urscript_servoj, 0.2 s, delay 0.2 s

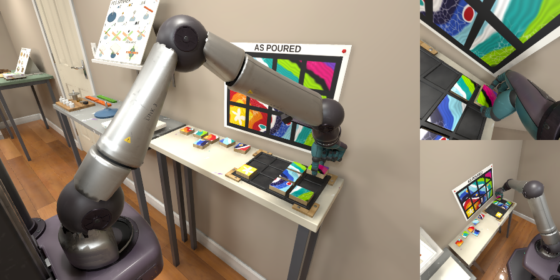R joints 14 39 -25 82 56 41 -67, 624 -241 46, 0 0 -100, 100 2 0, 29, tips 15 16 124, 15 76 125, 7 45 63, -10 43 56, -22 42 51. Torso joints 564. Base. Camera -20 -402 437, 64 62 -45, 69 -73 -2
servoj([0.2390, 0.6800, -0.4298, 1.4230, 0.9731, 0.7103, -1.1746])
rq_move(178)
set_thumb([0.015, 0.016, 0.124])
set_index([0.015, 0.076, 0.125])
set_middle([0.007, 0.045, 0.063])
set_ring([-0.010, 0.043, 0.056])
set_little([-0.022, 0.042, 0.051])
set_torso([0.564])
set_base([0.000, 0.000, 0.0000])

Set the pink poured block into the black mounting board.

servoj([0.2462, 0.6864, -0.4225, 1.4204, 0.9786, 0.7101, -1.1853])
rq_move(217)
set_thumb([0.016, 0.030, 0.122])
set_index([0.016, 0.064, 0.123])
set_ring([-0.011, 0.043, 0.055])
